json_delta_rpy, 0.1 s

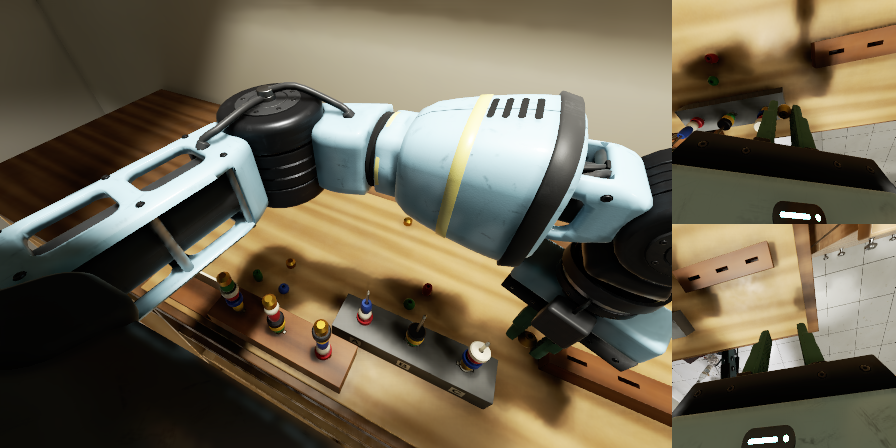R 368 -363 963, 0 0 -100, -2 -100 0, 36. L 420 -110 924, 1 -1 -100, -41 -91 0, 18. Base. Camera 200 35 1267, 61 30 -74, 45 -90 0

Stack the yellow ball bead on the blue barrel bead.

{"left": {"position": {"x": -3.0, "y": 20.4, "z": 12.3}, "rotation": {"roll": 0.1, "pitch": 0.0, "yaw": 2.6}, "grip": 0.11}}
